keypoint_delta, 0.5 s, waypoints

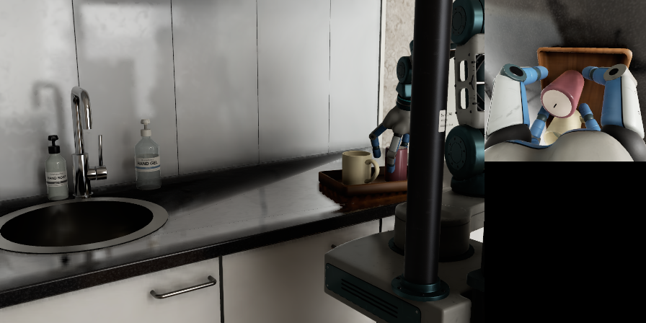R 422 317 1518, -4 94 34, -51 27 -82, 89, tips 0 -55 157, 54 0 157, 0 54 157, -55 0 157. Camera 1286, 0 20 98, 100 2 0

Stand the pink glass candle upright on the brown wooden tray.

R500480500502499504498501496t500500500i500500500m500500500r500500500
